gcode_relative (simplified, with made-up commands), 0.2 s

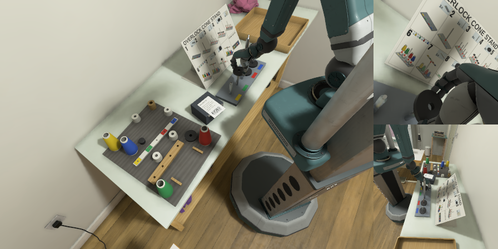R 460 103 924, 1 0 -100, 98 22 1, 54, tips 15 10 124, 21 79 125, 4 79 125. Base. Camera -209 528 1636, 54 -9 -83, -33 -94 -11

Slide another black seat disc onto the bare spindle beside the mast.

G91 G1 X0.7 Y0.1 Z-3.3 A-0.6 B0.4 C1.0 S38.8
